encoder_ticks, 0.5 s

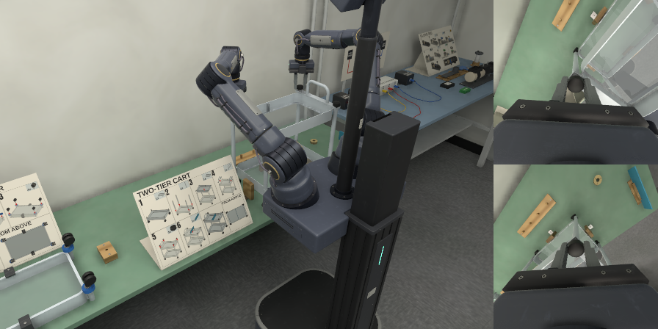R joints 25 34 30 71 143 -81 45, 541 -329 1099, 0 0 -100, -60 -80 0, 31. L joints 2 50 45 70 131 -87 -12, 542 60 1100, 0 0 -100, -84 -54 0, 31. Torso joints 587. Base. Camera -685 914 1791, 67 -50 -55, -61 -80 -1
2327,2439,2391,2858,3675,1127,2560,31,2067,2616,2562,2848,3537,1061,1909,31,587,0,0,2048

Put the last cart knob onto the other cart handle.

2277,2425,2301,2860,3727,1148,3032,0,2108,2655,2661,2848,3463,1017,1288,0,587,0,0,2048
